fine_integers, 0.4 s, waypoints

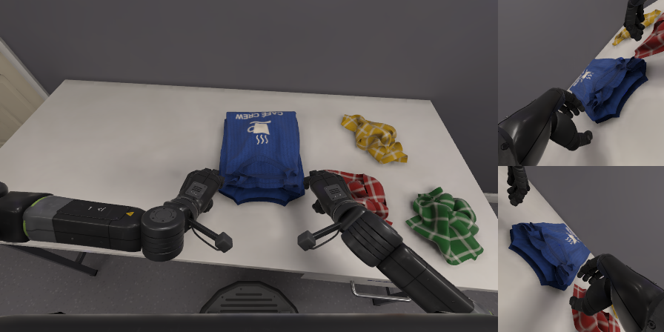R 347 -167 942, 34 -1 -94, 91 24 33, 40, tips 15 20 125, 21 74 126, 4 75 125, -12 75 122, -27 77 109. L 350 92 942, 34 -1 -94, -88 35 -33, 40, tips 15 -19 124, 21 -74 125, 4 -74 126, -12 -75 122, -28 -77 109. Base. Head 0 54. Camera 62 0 1474, 58 0 -81, 0 -100 0
34672,-16675,94208,17495,22393,2967,3963,1529,1969,12479,2086,7409,12565,393,7453,12541,-1225,7484,12178,-2739,7720,10940,35047,9214,94231,-16154,23388,-2984,4015,1518,-1900,12439,2109,-7399,12513,395,-7432,12574,-1244,-7486,12160,-2769,-7730,10932,0,0,0,-14,9501

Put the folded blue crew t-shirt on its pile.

37506,-15522,94145,15284,25158,2263,3704,1532,2180,12481,2086,7309,12565,395,7285,12538,-1225,7345,12178,-2743,7496,10939,38160,7679,94377,-14568,25577,-2257,3454,1521,-2172,12390,2109,-7199,12513,398,-7238,12496,-1243,-7334,12160,-2769,-7572,10932,3,15,1,-14,9501
